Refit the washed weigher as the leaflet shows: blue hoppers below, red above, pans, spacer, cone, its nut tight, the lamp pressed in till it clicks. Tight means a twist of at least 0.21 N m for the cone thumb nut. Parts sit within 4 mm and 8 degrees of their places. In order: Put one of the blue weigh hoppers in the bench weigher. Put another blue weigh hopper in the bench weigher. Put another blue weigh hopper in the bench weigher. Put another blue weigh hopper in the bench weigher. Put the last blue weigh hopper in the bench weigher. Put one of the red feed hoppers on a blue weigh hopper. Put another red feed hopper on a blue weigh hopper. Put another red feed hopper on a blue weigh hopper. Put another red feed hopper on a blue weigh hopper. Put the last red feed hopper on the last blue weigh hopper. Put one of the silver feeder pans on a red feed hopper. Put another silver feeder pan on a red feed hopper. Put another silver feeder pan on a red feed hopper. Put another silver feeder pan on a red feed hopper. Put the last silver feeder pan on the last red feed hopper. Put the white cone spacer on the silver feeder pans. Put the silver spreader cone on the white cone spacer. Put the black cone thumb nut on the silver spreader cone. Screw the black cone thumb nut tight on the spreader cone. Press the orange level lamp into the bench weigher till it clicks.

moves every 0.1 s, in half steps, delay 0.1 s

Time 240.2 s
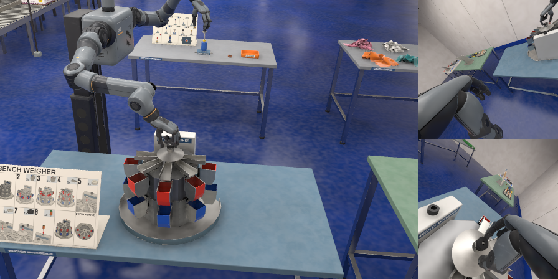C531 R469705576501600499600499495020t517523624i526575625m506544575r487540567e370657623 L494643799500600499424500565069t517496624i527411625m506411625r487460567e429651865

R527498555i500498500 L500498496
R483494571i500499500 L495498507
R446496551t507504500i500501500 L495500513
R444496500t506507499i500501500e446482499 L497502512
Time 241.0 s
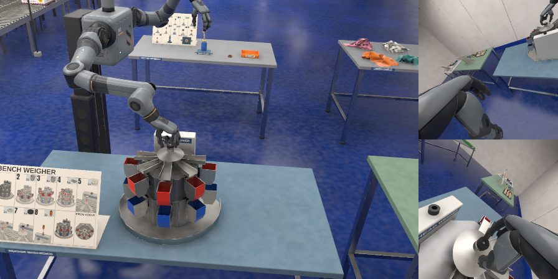C531 R470706574501600499600499495019t517523624i526573625m506544575r487540567e369656623 L494643798500600500424500565069t517496624i527411625m506411625r487460567e429652865

R527500553i500498500
R483496571
R446496551t507505500i500501500 L495500511
R444496500t507507500 L498500510
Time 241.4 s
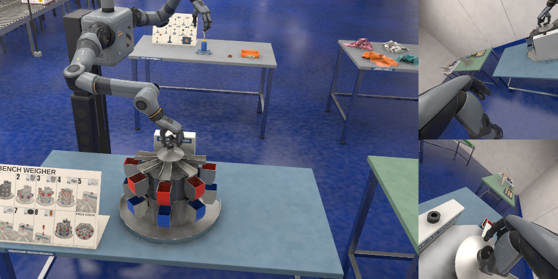C531 R471706582500600499600500495021t514519624i526570625m506544575r487540567e370657623 L495643796500600500425500566069t517496624i527411625m506411625r487460567e430651864

R472500447t502502500
R518504432
R554506449t499499500
R558506503i500493499 L500500489
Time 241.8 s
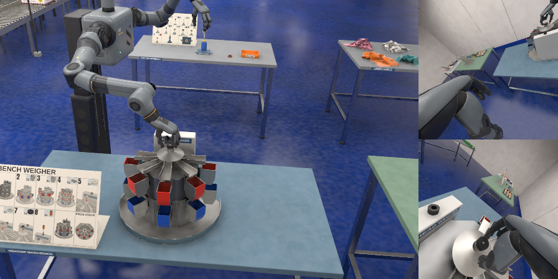C531 R470706574501600499600499495019t518523623i526573625m506544575r487540567e370656623 L494643798500600500424500565069t517496624i527411625m506411625r487460567e429651865

R527498555i500498500 L499500497
R483494571t500501500
R446496551t506505500i500501500 L495498511
R444496500t506507500i500501500e444480500 L498500510
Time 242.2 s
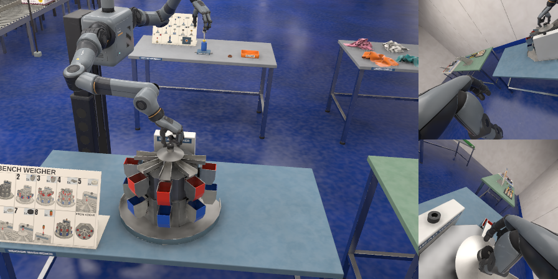C531 R473707580500600499600500494024t513517624i526570625m506544575r487540567e370657623 L495643796500600500425500566069t517496624i527411625m506411625r487460567e430651864

R473502445t501502500e505494498
R518504432e555506497
R554504449i499493499 L505500489
R551504494i499493499
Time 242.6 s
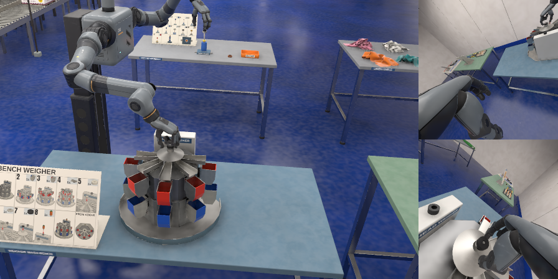C531 R470706574501600499600499495019t517523624i526573625m506544575r487540567e370656623 L494643798500600500424500565069t517496624i527411625m506411625r487460567e429651865

R504498526i500498500 L499498497
R470494535
R476494525i500501500
R496498509t501500500i500501500 L496500505
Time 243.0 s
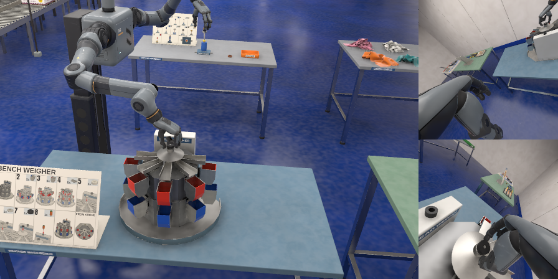C531 R470706578500600499600500494018t516522624i526570625m506544575r487540567e370656623 L495643797500600500425500566069t517496624i527411625m506411625r487460567e430651864

hold
hold
hold
hold
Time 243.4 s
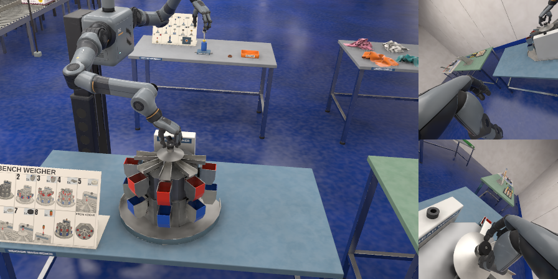C531 R471706578500600499600500495019t517522624i526571625m506544575r487540567e369656623 L495643797500600500425500566069t517496624i527411625m506411625r487460567e429651864

R496494505
hold
hold
hold
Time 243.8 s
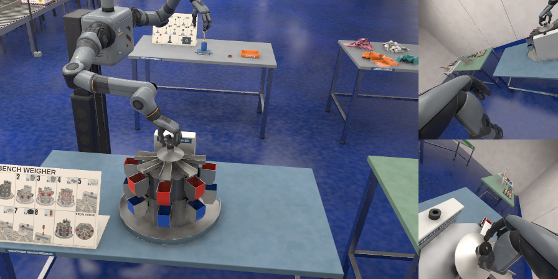C531 R471706579500600499600499495019t517522624i526571625m506544575r487540567e369656623 L494643797500600500424500566069t517496624i527411625m506411625r487460567e429651864

R517500516501500498500
R525500533
R488500523
R446500499
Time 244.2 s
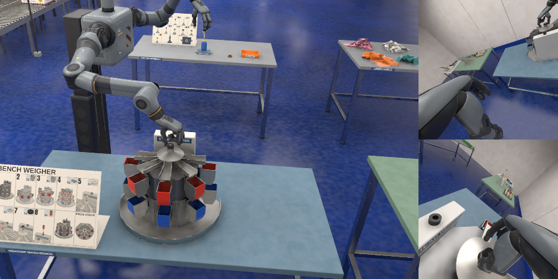C531 R473706582501600499600499495021t516519624i526571625m506544575r487540567e370656623 L494643797500600500425500566069t517496624i527411625m506411625r487460567e429651864

R453500458t500502500
R492500431
R540502441
R566502483i499489499 L504500491
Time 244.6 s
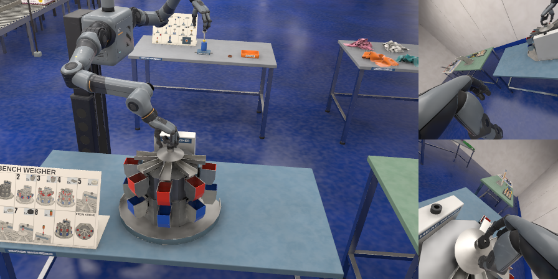C531 R468705574502600499600498495021t517522624i526576625m506544575r487540567e368656623 L494643798500600500424500565069t517496624i527411625m506411625r487460567e429651865

R545500537i500496500
R505496570i500499500
R459496561t504501500i500501500 L493498510
R433496524t509506500e426478499
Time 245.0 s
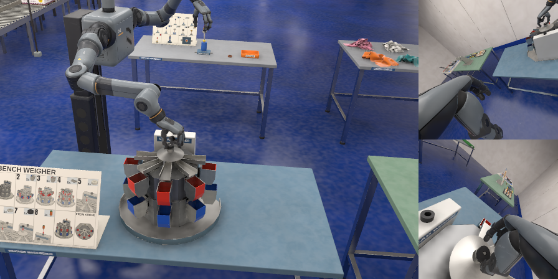C531 R474706578500600499600499494023t509517624i526569625m506544575r487540567e372657623 L495643795500600500425500566069t517496624i527411625m506411625r487460567e430651864

R458500467e479486498 L499500508
R501504431t501501500
R544504438t499500500 L506502492
R563506479i499492499 L504500485
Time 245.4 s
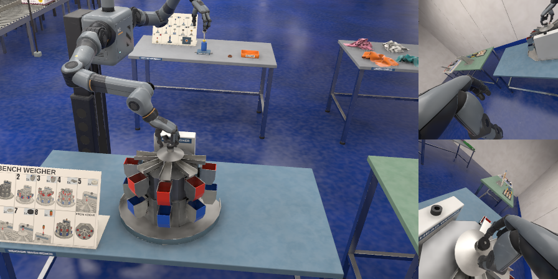C531 R469705575502600499600498495021t518522624i526575625m506544575r487540567e368655623 L494643799500600499424500565069t517496624i527411625m506411625r487460567e428651865

R540500533 L498498490
R501496570i500499500
R456494562t504502500i500501500
R435494525t509506500 L497500512
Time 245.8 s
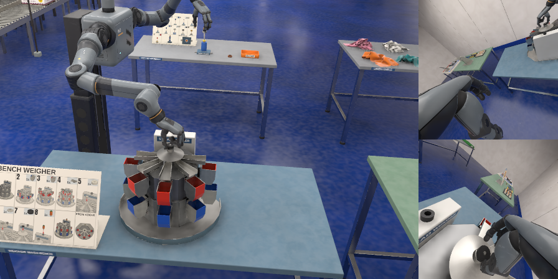C531 R473707580501600499600499495023t512517624i526570625m506544575r487540567e372656623 L495643796500600500425500566069t517496624i527411625m506411625r487460567e430651864

R460498466t503504500 L501502509
R501504431t500501500
R542506437 L504500491
R564508482i499492499 L504498486
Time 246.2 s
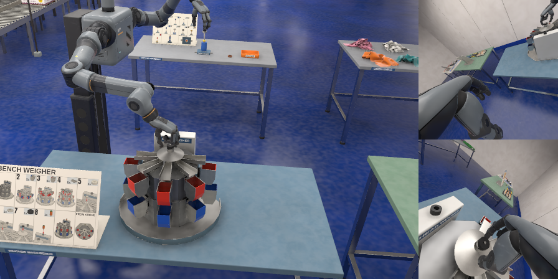C531 R469705575502600499600498495020t517522624i526575625m506544575r487540567e368655623 L494643799500600500424500565069t517496624i527411625m506411625r487460567e428652865

R541500535i500497500 L499498491
R501494570i500499500
R454494561e425480497 L495500511
R435494525t509506500e426476499 L495500513
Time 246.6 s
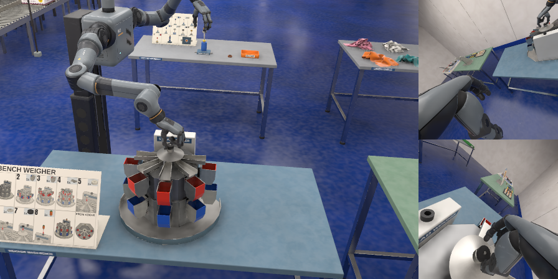C531 R474707578501600499600499494023t509517623i526570625m506544575r487540567e372657623 L495643795500600500425500566069t517496624i527411625m506411625r487460567e430651864

R459498468e478488500 L499500508
R501504431t501501500
R542504437
R563506479i499492499 L504500486
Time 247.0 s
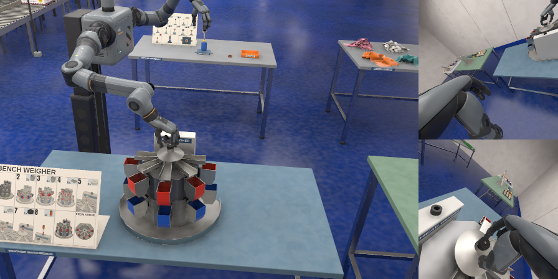C531 R468705577502600499600498496021t518523623i526577625m506544575r487540567e368655623 L494643799500600499424500565069t517496624i527411625m506411625r487460567e428651865

R540500534i500498500 L499498491
R501496570
R456494562i500501500 L495500511
R435494525t509506500 L496500514
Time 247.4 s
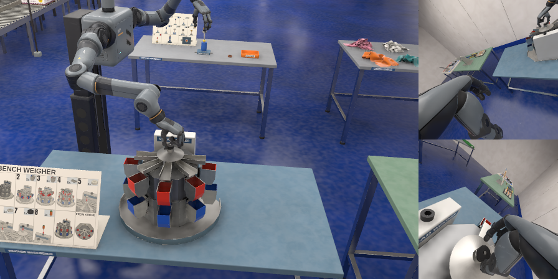C531 R473707580501600499600499495023t512517624i526570625m506544575r487540567e372656623 L495643795500600500425500566069t517496624i527411625m506411625r487460567e430651864

R459498468t503503500 L499502508
R501504431
R542506437t499500500
R563506479i499492499 L503498488
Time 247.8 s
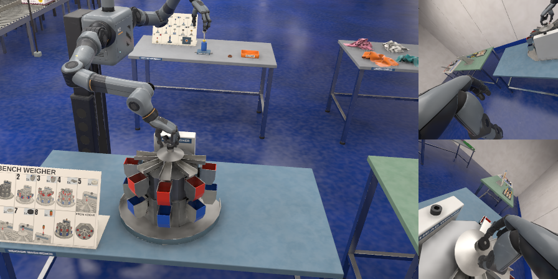C531 R469706575502600499600498495020t518522624i526575625m506544575r487540567e368655623 L494643799500600500424500565069t517496624i527411625m506411625r487460567e428651865

R540500534i500497500 L501498494
R500494572i500499500 L498498504
R456494562
R435494525t509505500i500501500e426476499 L495500511
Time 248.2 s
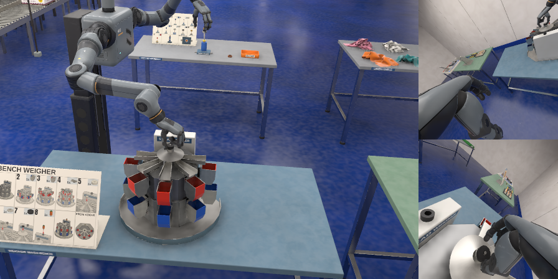C531 R473707580501600499600499495023t511517624i526570625m506544575r487540567e372656623 L495643796500600500425500566069t517496624i527411625m506411625r487460567e430651864

R458498467t504504500e477486499 L499502508
R501504431t501501500e539508499
R542506437i500495500e572514500
R561506479i499492499 L503498488
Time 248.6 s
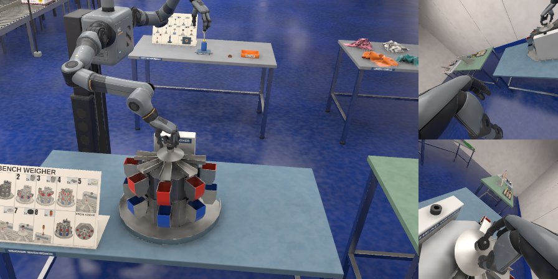C531 R468705577502600499600498496022t518522624i526577625m506544575r487540567e368655623 L494643799500600499424500565069t517496624i527411625m506411625r487460567e428651865

R523500512 L499498491
R477494534i500499500
R470494531i500501500
R489496515 L494498508
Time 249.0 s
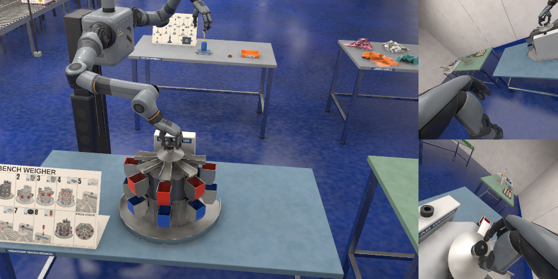C531 R472707576501600499600499495018t517522624i526570625m506544575r487540567e371655623 L495643796500600500425500566069t517496624i527411625m506411625r487460567e430651864

R502502501
hold
Rt500503500i500498500
Rt500505500i500496500
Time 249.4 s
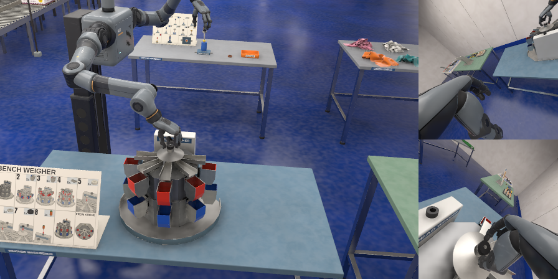C531 R471707577501600499600499495019t517522624i526571625m506544575r487540567e369655623 L495643797500600500425500566069t517496624i527411625m506411625r487460567e429651864

hold
Rt499500500i500496500
Rt500499500i500496500
Rt500505499i499495499m500500499r500500499
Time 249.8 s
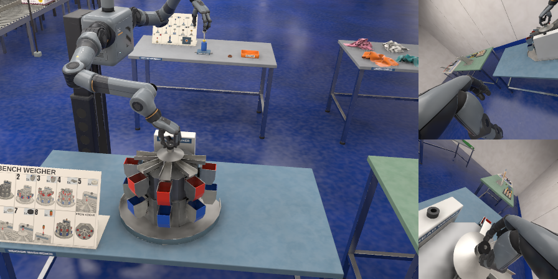C531 R471706578501600499600499495014t517525624i525567625m506544575r487540567e369655623 L494643797500600500424500566069t517496624i527411625m506411625r487460567e429651864

Rt501516496i499487496m500500497r500500497
Rt502526492i498479492
Rt503526491i498478491m500500497r500500497
Rt504526491i498477490m500500497r500500497
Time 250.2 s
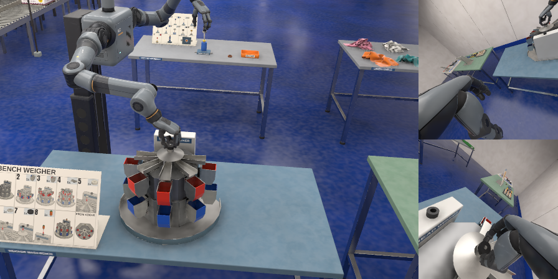C531 R471706578501600499600499495010t515527623i525565624m506544573r487540564e369655623 L494643797500600500424500566069t517496624i527411625m506411625r487460567e429651864

Rt505525492i498476490m500500497r500500497
Rm500500497r500500497
Rm500500497r500500497
R500500500500504500500
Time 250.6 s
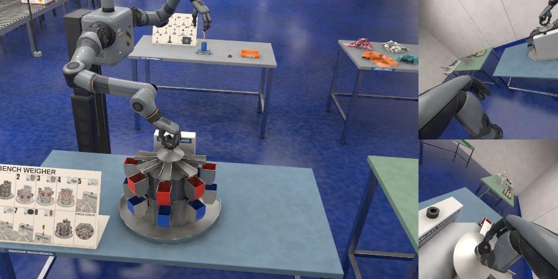C531 R471706578501600499600499495010t515528623i525564624m506544569r487541561e369655623 L494643797500600500424500566069t517496624i527411625m506411625r487460567e429651864

R499500497500520500500t506526491m500500497r500501497
R498500499500538500500
R498500499500546500500m500500497
R498500499500548500500m500501498r500501499
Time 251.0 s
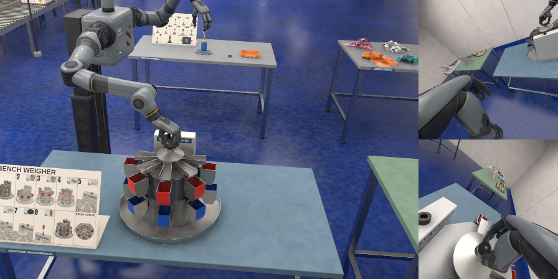C531 R471707578501600499597499476010t514528623i525564624m506544566r487541558e367654622 L494643797500600500424500566069t517496624i527411625m506411625r487460567e429651864

R498498499500548500500
R498498499499548497500
R498500499499548497500
R498498499500548500500
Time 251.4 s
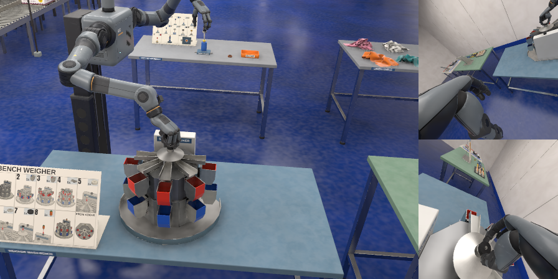C531 R470707578502600499583498444010t514528623i525564624m506545564r487542557e364653623 L495643797500600500424500566069t517496624i527411625m506411625r487460567e429651864

R500498500500550500500
R500498500500548500500t508526491m500500499r500501499
R500498500500548500500
R500498500500548500500
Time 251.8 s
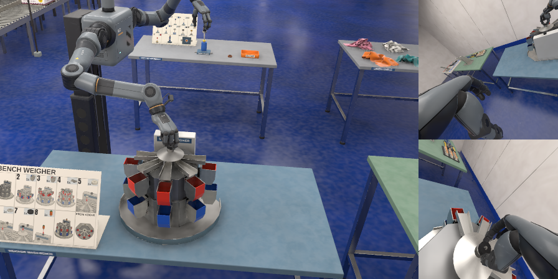C531 R470707578501600499557498418010t514528623i525564624m506545564r486543557e366657623 L494643797500600500424500566069t517496624i527411625m506411625r487460567e429651864

R500498500500548500500
R500498500500548500500
R500498500500548500500e537512505
R502498501500548500500
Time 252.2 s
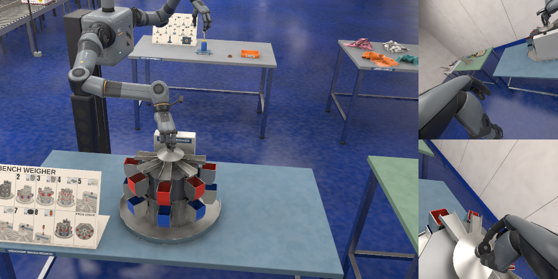C531 R470707578502600499524499403010t514527623i525564624m506545563r486543556e372662625 L494643797500600500425500566069t517496624i527411625m506411625r487460567e429651864

R502498501500548500500
R502498501500548500500
R502498501500548500500t510526491
R502496501500544500500
